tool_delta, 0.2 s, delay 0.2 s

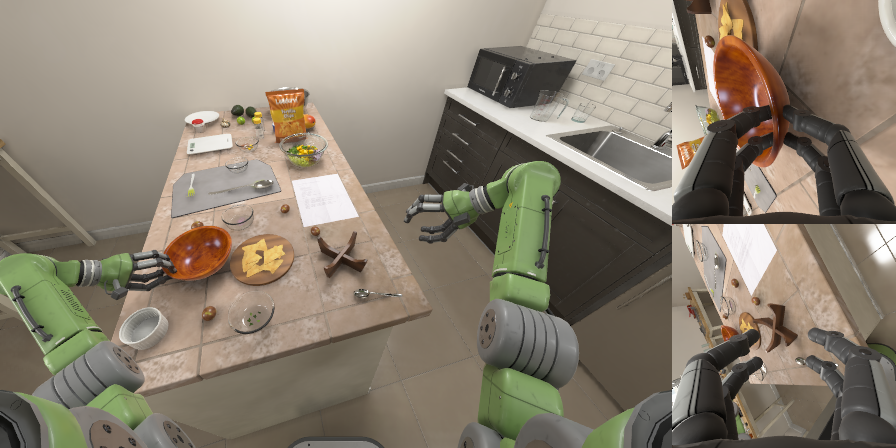R 217 473 475, -66 71 25, 66 71 -25, 53, tips 18 -35 147, 18 35 146, -18 34 147, -18 -35 146. L -474 595 409, 55 67 50, -50 74 -45, 2, tips 19 4 144, 18 -15 145, -18 -14 145, -18 6 146. Base. Head 0 45. Camera 650, 0 71 71, 100 0 0

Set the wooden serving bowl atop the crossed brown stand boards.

R500500500500500500501t500500500i500500500m500500500r500500500 L500481483501500500498t500475483i500539475m500539474r500462469 B500500500
